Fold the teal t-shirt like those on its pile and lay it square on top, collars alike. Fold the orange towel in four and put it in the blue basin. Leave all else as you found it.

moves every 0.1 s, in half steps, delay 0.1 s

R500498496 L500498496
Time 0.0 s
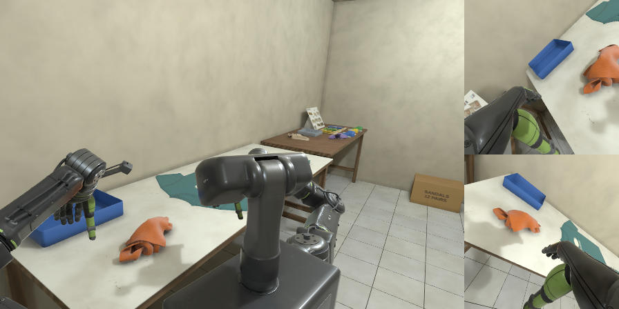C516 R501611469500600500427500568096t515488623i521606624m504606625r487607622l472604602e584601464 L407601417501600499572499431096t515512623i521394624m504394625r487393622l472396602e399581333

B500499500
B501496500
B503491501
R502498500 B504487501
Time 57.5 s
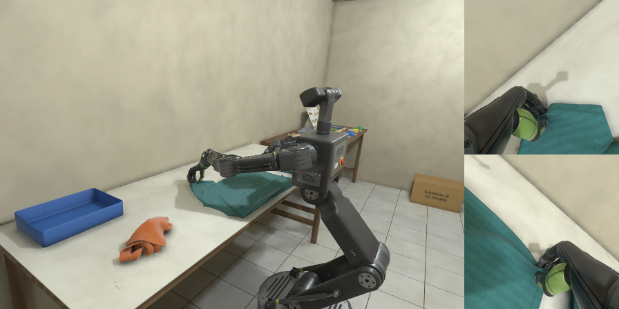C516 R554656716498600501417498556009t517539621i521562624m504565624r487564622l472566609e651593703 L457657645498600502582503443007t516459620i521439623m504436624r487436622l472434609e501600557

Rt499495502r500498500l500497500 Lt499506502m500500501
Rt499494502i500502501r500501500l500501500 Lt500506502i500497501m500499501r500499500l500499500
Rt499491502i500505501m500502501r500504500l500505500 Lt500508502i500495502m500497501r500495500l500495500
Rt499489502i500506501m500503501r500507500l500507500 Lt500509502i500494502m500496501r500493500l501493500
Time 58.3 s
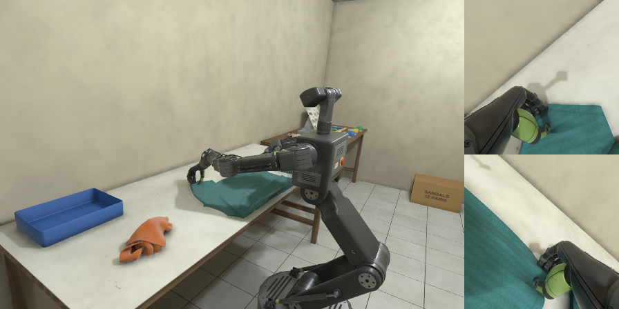C516 R554656716498600501417498556024t515529624i521568626m504568625r487568622l472570609e651593703 L457656645498600502582503443024t515471624i521432626m504432625r487432622l473430609e501600557

Rt500500501i500497499m500499499r500494500l500493500 Lt500498500i500502500m500501500r500506500l500506500
Rt500506499i500495499m500498499r500494500 Lt500493499i500504499m500502499r500506500l500506500
Rt501507498i500495499m500498499 Li500504499
Rt501513496i500493498m500496499 Lt501488497i500506498m500503499
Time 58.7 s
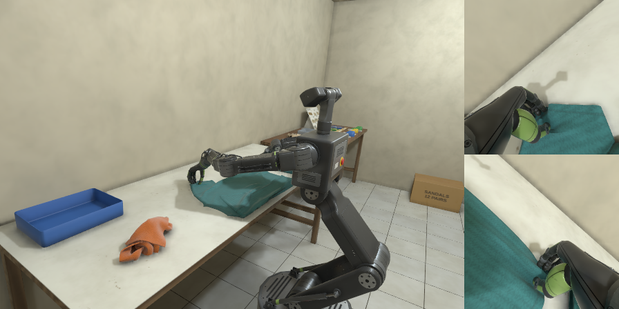C516 R555656716498600501417498556019t515531624i521565625m504566625r487562622l472564609e651593703 L457656645498600502582503443019t515468624i521435625m504434625r487437622l473435609e501600557

Rt502519493i500490497m500494498l500499500 Lt502484494i500509497m500505498r500501500l500501500
Rt503524490i499487496m500493498 Lt502479491i500512496m500507498r500501500l500501500
Ri499489496m500494498r500499500l500499500 Lt502485494
Rt502515493i499490497m500495499r500498500l500498500 Lt501490496i499507498r500501500l500502500
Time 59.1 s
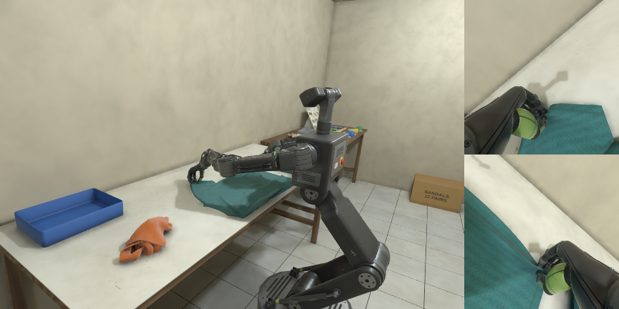C516 R554657716498600501417498556001t516544620i521559623m504561623r487561622l472563609e651593703 L457657645498600502582503443000t516455620i521441623m504440623r487439622l473437609e501600557

Rt501513494i500491497r500497500l500497500 Li499507498r500502500
Rt502514494i500489497m500495499 Lt501489496i499509498m500502500r500502500l500502500
Rr500498500 Lt502488495i500510497m500503500r500502500l500502500
Rt502517492i500487496m500494498r500498500l500499500 Lt502484492i500513496m500504499r500502500
Rt502520490i499486495m501493498l500498500 Lt503481491i500515495m500505499r500502500l500502500
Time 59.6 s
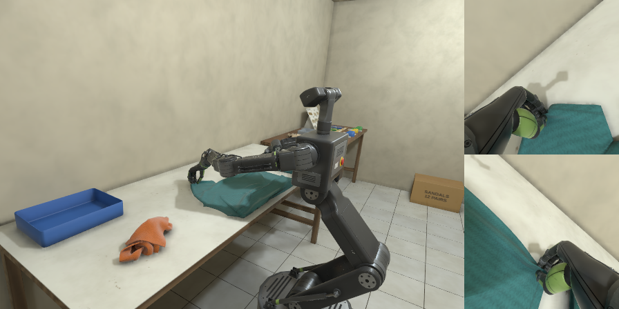C516 R554656716498600501417498556001t516544621i521559624m504560624r487558622l472560609e651593703 L457657645498600502582503443000t516454621i521440624m504442623r487442622l472440609e501600557

Rt502521490i499485495 Lt503480490r500502500l500502500
Rr500499500 Li499516494m500505498
Rt502522489i500484494m500493497r500498500l501499500 Lt503479489i498517494r500502500l500502500
Rm500492497l501499500 Lm501505498l500502500
Rt502523488 Lt503479489m501505498r500502500
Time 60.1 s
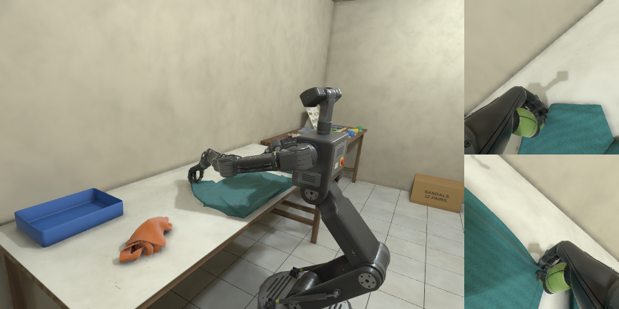C516 R554656716498600501417498556000t517544621i521559625m504559624r487556622l472558609e651593703 L457657645498600502582503443000t516453621i522441625m504444623r487445622l472443609e501600557

Rl500499500 Li499518493m501506498
Rr500499500 Lt503478489l500501500
Rt502523488i498484493 Lr500501500
Rm500492497l500499500 Lt503478488
Lt503478488i497518493m500507497r500501500l500501500
R498502498 L500500498
R496498500i498483493 L498498498
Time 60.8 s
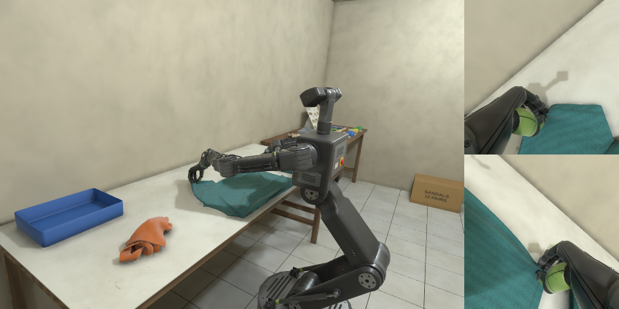C516 R554656716498600501417498556000t517544621i522559625m503558624r487554622l473556609e651593703 L457657645498600502582503443000t516453621i523441625m505444624r487447622l472445609e501600557

R492494503m501492497 L494492499i498519492r500501500
R487488505t502524488 L492486499t503477487m500507497l500501500
R481482506 L490484499
R479482508i501482493r500499500 L488484499
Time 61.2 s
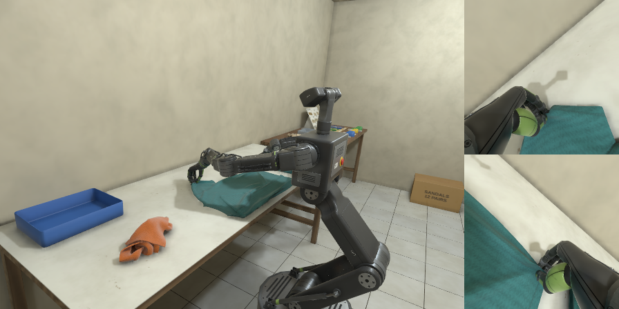C516 R552655717499600501417498556000t516544621i519559625m504558625r487554622l473556609e648593703 L456655646498600501582502443000t517453621i524442625m504445624r487448622l472446609e501599558

R479486508l500499500 L486486498
R479490508t503524488m501492497 L486488500
R477490508 L486492500
R475490509m501491496 L486494500
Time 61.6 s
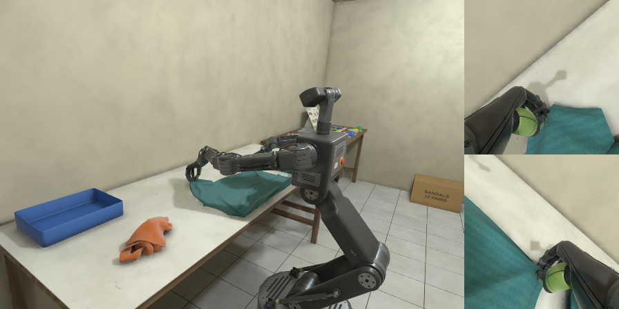C516 R548653719499600501417499556000t517544622i521559625m504558625r487553622l472555609e645593704 L453653646498600502582502443000t517452621i525442625m504445624r488448622l472446609e501598559

R475492509i499481493r500499500 L484494498
R477494510 L484494498
R479494510t502525487 L486494500
R481496508i497481492l500499500 L490494501
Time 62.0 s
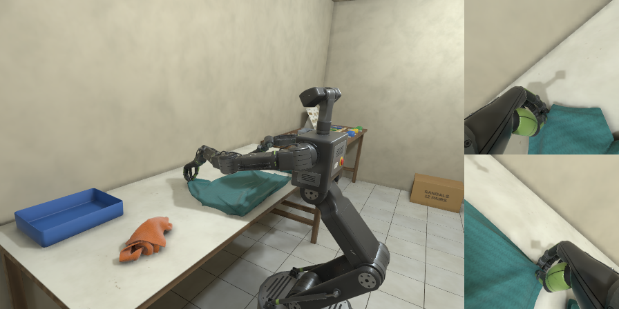C516 R542652722499600501417499556000t517544622i523559626m505558625r487552622l472555609e639593704 L449652646498600501582502443000t517452621i525442625m504445624r488448622l472446609e502597562

R485496504m500490496 L492496499
R490496503 L494498497
Ri501480492
R498498498
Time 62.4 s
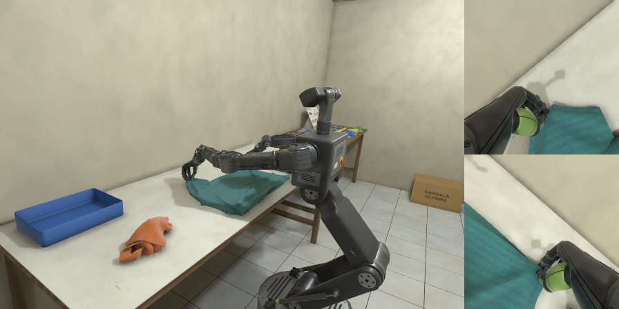C516 R539652724499600501417499556000t515544622i518559626m504557625r487552622l472554609e636594704 L447652647498600501582502443000t517452621i525442625m504445624r488448622l472446609e503597563

Rr500499500 L500498498
hold
Rt502526487l500499500
hold
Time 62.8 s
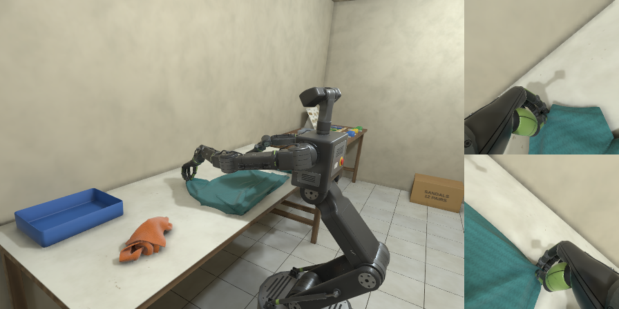C516 R539652724499600501417498556000t517545622i522559626m504555625r487551622l472553609e636594704 L447652647498600502582502443000t517452621i525442625m504445624r488448622l472446609e503597563

hold
Rt502526486i498479491m500492496r500499500
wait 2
Rl500499500
hold
L502494496
R500494496502500502500 L503486494502498502500
R502492496 L505476494
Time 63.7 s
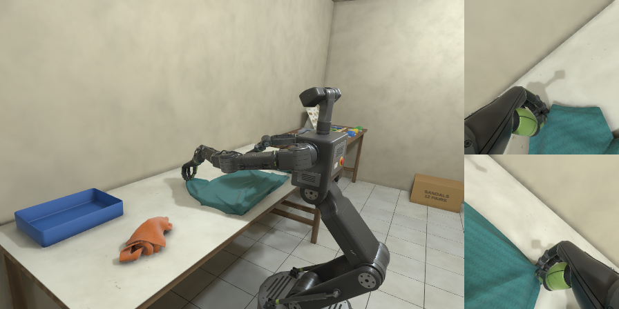C516 R539652724498600501417498556000t518546622i522559626m503554624r487550622l472552609e636594704 L447651647498600502582503444000t517452621i525442625m504445624r488448622l472446609e502596562

R502488496502500502500 L509466491502500504500
R502486496504500504500 L511458489504500504500
R505484494505500507500 L516452486504500504500e487480470
R507486495503500506500i497478491e512492501 L518450484503500506500e488478466
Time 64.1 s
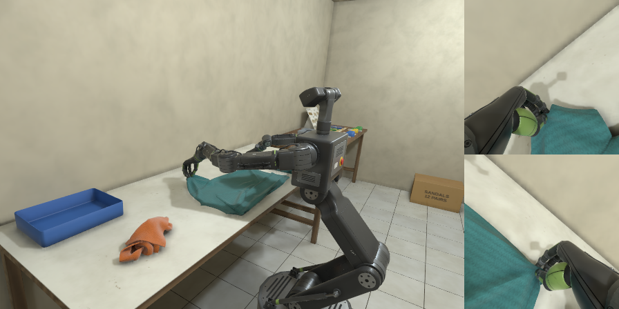C516 R539650723496600503417495556000t518546622i522559626m503554624r487550622l472552609e638593704 L448645646495600503583506444000t517452621i525442625m504445624r488448622l472446609e501595559

R507486495503500506500 L522450482503500506500e490482467
R505484494505500507500 L524452481505500507500e490482467
R507488493505502507500 L528458479505500507500e492488463
R509488493505500509500 L531458477505502507500
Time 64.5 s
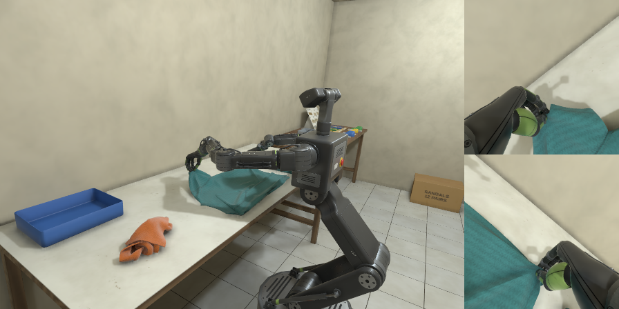C516 R540648723491599506418489556000t516546622i516560626m503553624r487550622l472552609e641592704 L453635642490599506582512444000t517452621i525442625m504445624r488448622l472446609e498590550

R511488491507500509500 L535460474505502509500
R513488491507500509500 L539462470507500509500
R513490489505500509500 L542466468507500509500
R513492489505500509500 L542474468505500509500
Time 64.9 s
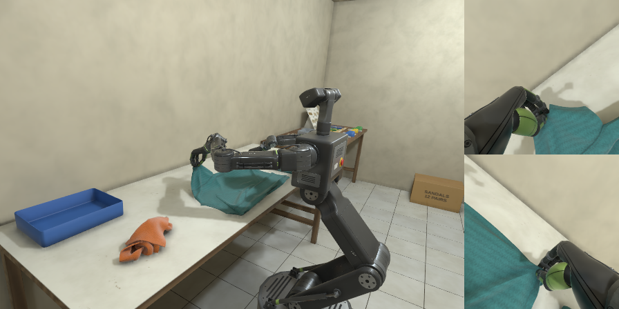C516 R542645721485598511419481555000t516546622i516560626m503553624r487550622l472552609e646593704 L460626637484598511581520445000t517452621i525442625m504445624r488448622l472446609e496588541

R513492489507500509500 L541480470505500509500
R513494489509500511500 L544482469507500509500
R513494487509500511500 L546484467507500509500e502500464
R515494488507500511500 L546486465507500511500e502496462
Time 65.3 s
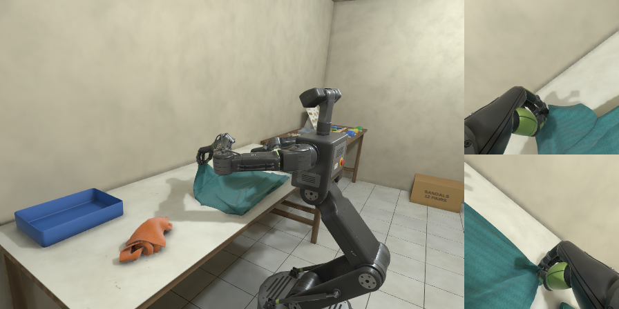C516 R544644720478596516420473554000t516546622i516561626m503553624r487550622l472552609e651593703 L469622631477596516579528446000t517452621i525442625m504445624r488448622l472446609e496589532

R515496490507500511500 L546488465507500511500
R515498490507500511500 L546492465507500511500
R513496487509500511500 L546496467507500511500
R515498490509500511500 L544502467507500511500
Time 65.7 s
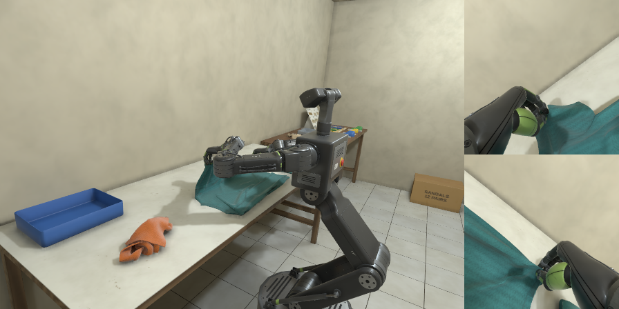C516 R547643718470593521423463552000t516546622i516561626m503553624r487550622l472552609e656594702 L479619624469593522576538448000t517452621i525442625m504445624r488448622l472446609e497589524

R515502490507500511500 L544510467507500509500
R515504490507500511500 L546514467507500509500
R513504487507500511500 L544520467507500511500e508516481
R513504487507500509500 L542524468507500511500e508518481
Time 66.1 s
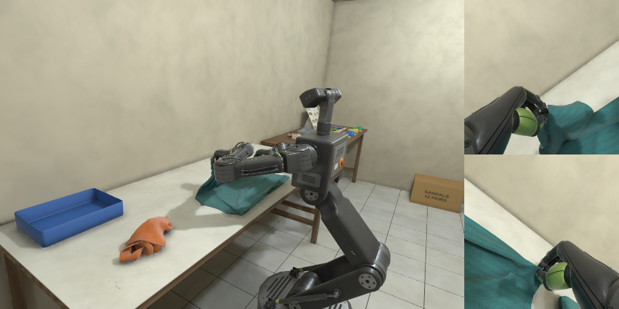C516 R550644716461588527427453550000t516546622i516561626m503553624r487550622l472552609e662596700 L489621616461588527573548451000t517452621i525442625m504445624r488448622l472446609e499594517

R515506490507500509500 L542528468507500511500e510524485
R513506489507500511500 L541532470505500511500
R513506489507500511500 L539532472505500509500
R513506491507500509500 L537530472505500507500
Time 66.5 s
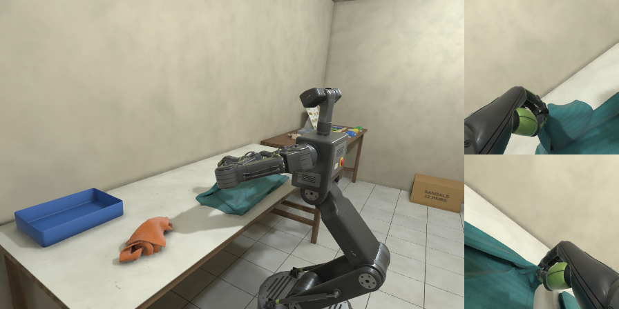C516 R552645714455584531431446548000t516546622i516561626m503553624r487550622l472552609e664596699 L497627611454583531569555453000t517452621i525442625m504445624r488448622l472446609e501598515

R513508491505500507500 L535532472505500507500
R511508491505500507500 L533538475505500509500
R511508491505500507500 L533540477505500509500
R511510491505500507500 L533540477505500507500e512530497
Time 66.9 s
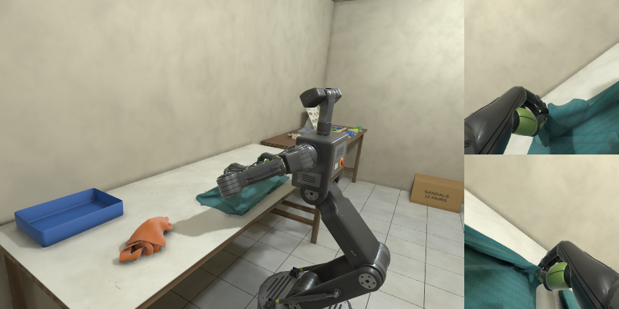C516 R555647712450580534434440545000t516546622i516561626m503553624r487550622l472552609e666598698 L505634605450579535566561455000t517452621i525442625m504445624r488448622l472446609e503605512

R511510491505500507500 L533540475503500506500
R511510491503500506500 L528540479503500506500
R509510493502500504500 L524538483
R507508493502500502500 L520534486502500502500t503478488
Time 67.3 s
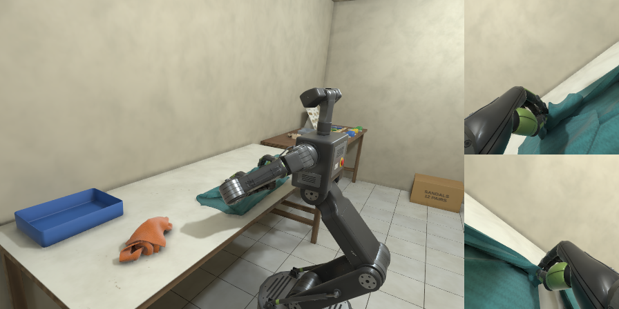C516 R557649711446576537438435543000t516546622i516561626m503553624r487550622l472552609e668599697 L512644600446575537562566458000t517452621i525442625m504445624r488448622l472446609e507614511

R505506494502500502500 L513524489502500502500
R504504496 L509516493
L504508496m501507497
hold
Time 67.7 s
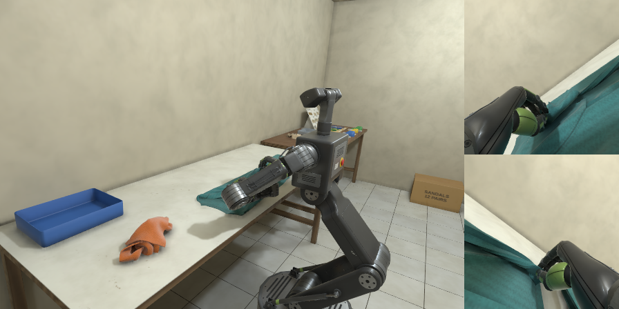C516 R558651710445575537438433542000t516546622i516561626m503553624r487550622l472552609e668600697 L515649598445574538561567458000t517452621i525442625m504445624r488448622l472446609e509617510

hold
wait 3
L498498500
hold
L498498498
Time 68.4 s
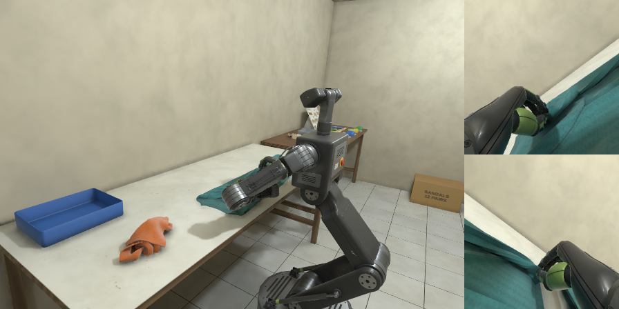C516 R558651710445575537438434542000t516546622i516561626m503553624r487550622l472552609e668600697 L515649599445574538561567458000t517452621i525442625m504445624r488448622l472446609e509616511

hold
hold
hold
R500498498500500498500t503524487m502494497 L500498500500500498500t502479489i495518493m500507497
R500498498498500496500t501514493i503483494m501498499r500503500l500503500 L500498498498500496500t501489494i496512495m500504498r500498500l500498500
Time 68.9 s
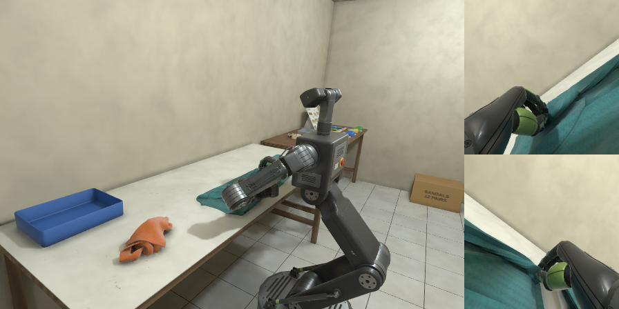C516 R558651710445575537438434542000t516546622i516561626m503553624r487550622l472552609e668600697 L514649598445574538561567458000t517452621i525442625m504445624r488448622l472446609e509616510

R500496498496500496500t500498500i504492498m501503501r500507500l500506500 L500496498496500496500t499504501i497504498m500499500r500494500l500494500
R500496498496500496500t498487502i503499499m500508501r501507500l500510500 L500496498496500496500t499516503i498497499m500494501r500492500l500494500
R500496498496500496500t497485503i502502499m500509502r500508500 L500498498496500496500t499518504i498496500m500493501r500492500l500494500
R500496498496500496500t497486502i501504499m500507501r500507500l500507500 L500498498496500496500t500517503i498494501m500493501r500493500l500493500e493490505
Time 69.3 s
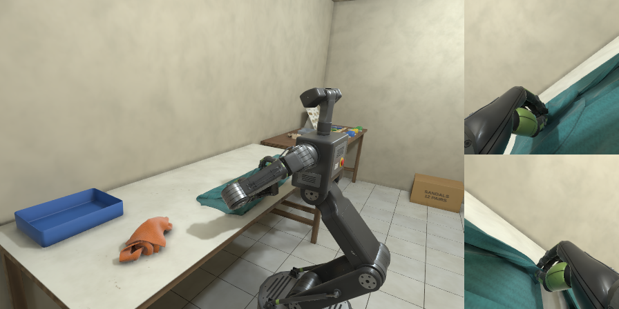C516 R558651710448577536436436544001t517542623i520558626m504556625r487556622l472558609e668599697 L514649598447577536564564457000t515456622i522442625m504443624r488443621l472441609e508615510

R500496498496500496500t499492501i501506500m500505500r500507500l500506500 L502498500496500496500t500508501i499495500r500495500l500493500
R500498498497500494500t500495500i500505500m500504500r500506500l500506500 L502498500497500494500t500505500i500495500m500495500r500494500l500493500
R500498498497500494500i500504501r500505500l500505500 L500498498497500494500r500496500
R500496498496500496500t501496500i500505500m500504500r500505500l500505500 L498496498496500496500t500504500i501495500m500495500r500495500l501495500
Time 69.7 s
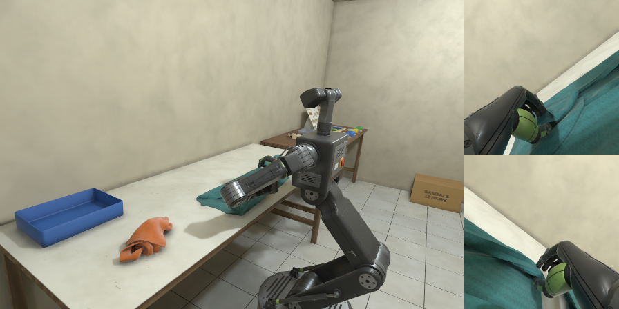C516 R558651710451580534434440545021t514528625i521564625m504565625r488564622l472566609e668598697 L515649599450580534566560455021t515472625i520435625m504436625r487435621l472433609e507614511

R502496498496500496500m500504500r500504500l500504500 L498498500496500496500i500497500
R500496500498500496500 L500500500498500496500
Rt500499500 L500498500498500498500l500499500
R500498498
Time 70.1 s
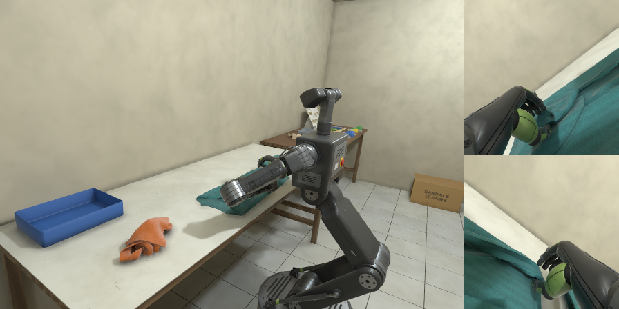C516 R559650710454583532432444547029t515525625i521569625m504569625r487569622l472571609e668597697 L515649598453582532568557454029t515475624i521431625m504431625r487430622l473429609e507613511

hold
L500500498
hold
hold
hold
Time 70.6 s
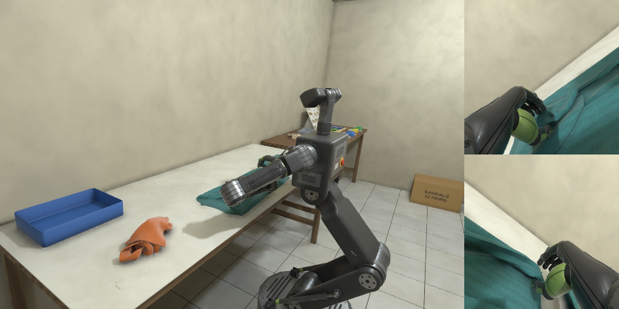C516 R559651710454583532432444547030t515525625i521569625m504570625r487570622l472572609e668597697 L514649599453583532568556453030t515476625i521431625m504431625r487430622l473428609e507613511

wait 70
R500500498 L502498496
Re496490502 Le502492498
Re494484501 Le504484498
R500498500e492482501 Le504482498
Re492484499 L500502500e504482500
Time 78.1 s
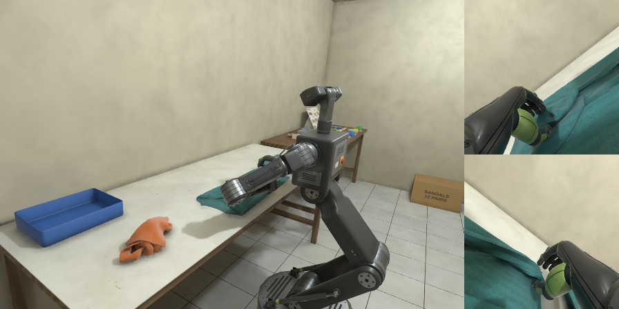C516 R559650710454583532432444546030t515525625i521569625m504570625r487570622l472572609e667595698 L515649598453583532568556453030t515476625i521431625m504431625r487430622l473428609e508610511

Re492484499 Le506478501
Re492482499 Le506474501
Re490480499 Le506474501
Re490480499 Le508474501
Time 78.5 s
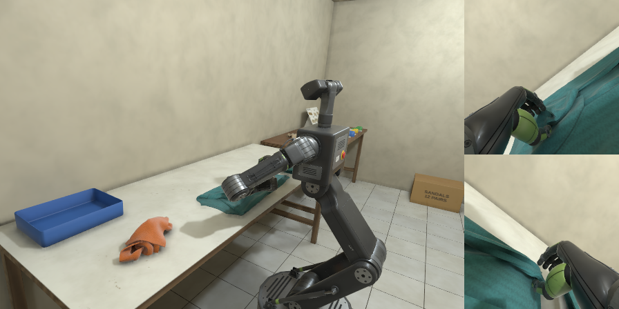C516 R559651710454583532432444547030t515525625i521569625m504570625r487570622l472572609e666592697 L515649598453583532568556453030t515476625i521431625m504431625r487430622l473428609e509607511

Re490480497 Le508472503
Re490480497 L500498498e506472503
Re490482497 Le506474503
Re490484497 Le506478503
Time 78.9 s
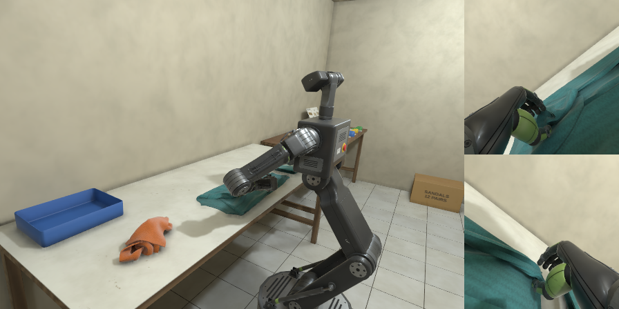C516 R559651710454583532432444547030t515525625i521569625m504570625r487570622l472572609e663587697 L515649598453583532568556453030t515476625i521431625m504431625r487430622l473428609e510601512

Re492486497 L500498498e506480505
Re494488497 Le504484504
Re496490498 Le502486502
R500496498 L502496498
